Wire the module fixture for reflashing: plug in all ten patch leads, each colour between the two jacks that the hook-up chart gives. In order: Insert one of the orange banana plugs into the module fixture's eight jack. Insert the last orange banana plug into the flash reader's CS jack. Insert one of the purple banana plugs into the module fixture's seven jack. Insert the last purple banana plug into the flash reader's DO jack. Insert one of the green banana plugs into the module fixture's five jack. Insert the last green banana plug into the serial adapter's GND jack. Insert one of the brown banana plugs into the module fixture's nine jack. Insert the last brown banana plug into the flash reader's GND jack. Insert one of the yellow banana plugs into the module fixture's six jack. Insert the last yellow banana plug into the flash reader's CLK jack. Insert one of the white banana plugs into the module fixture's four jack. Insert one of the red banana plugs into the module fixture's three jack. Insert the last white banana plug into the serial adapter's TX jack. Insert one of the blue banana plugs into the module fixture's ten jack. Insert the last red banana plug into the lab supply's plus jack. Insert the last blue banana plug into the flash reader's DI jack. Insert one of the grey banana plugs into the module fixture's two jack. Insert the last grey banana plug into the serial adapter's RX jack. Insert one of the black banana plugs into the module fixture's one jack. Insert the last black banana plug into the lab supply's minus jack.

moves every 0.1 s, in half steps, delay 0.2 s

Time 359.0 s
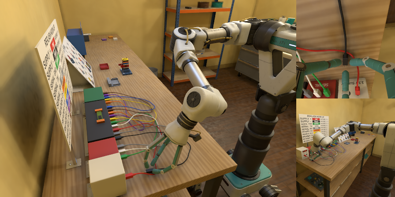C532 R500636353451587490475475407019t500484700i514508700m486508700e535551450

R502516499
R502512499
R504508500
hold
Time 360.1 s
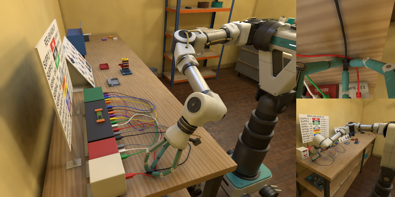C532 R500639353451586490474475407019t500484700i513509699m486508700e536553449

Rt500501500i497497501m501500500
Rt500504499i497497499m505497498
Rt500509497i492494496m511494496
R503498501i492494496
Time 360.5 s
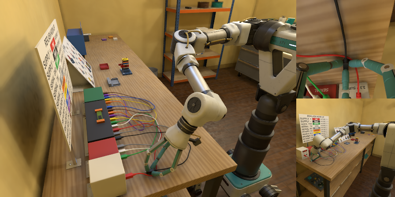C532 R500640353451586490474475407013t500487700i510508700m488507700e536553449

R508482503499498503500t500509497i491493496m511493496
R511464504499494507500t500509497i490492496m512493496e493476514
R499438503496488515500t500510496i489491495m511493496e490462525
R482424500494482525500t500509497i490492496m506497498e489456532
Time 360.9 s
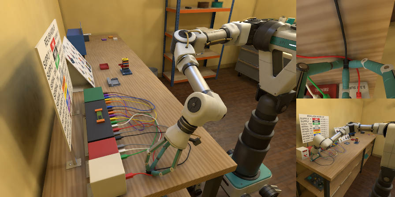C532 R500639353450586490474474407008t500489699i509508699m492505698e536553449

R453440494491478528500
R434470487492476530500
R432500483493482523500
R446516484496488515500
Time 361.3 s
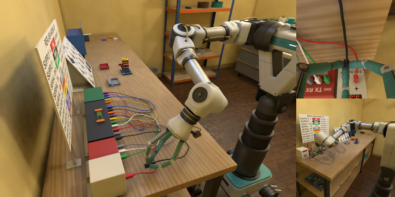C532 R498629353442580483485469406004t500490699i509508699m497502697e534547454

R470514488497494508500
hold
R496502497
hold
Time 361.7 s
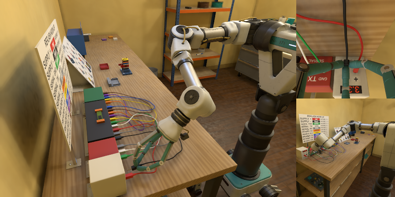C532 R487630350436573476496466406004t500490699i509508699m497502697e534550455

hold
hold
R502498499497504508500
R499498498495506513500
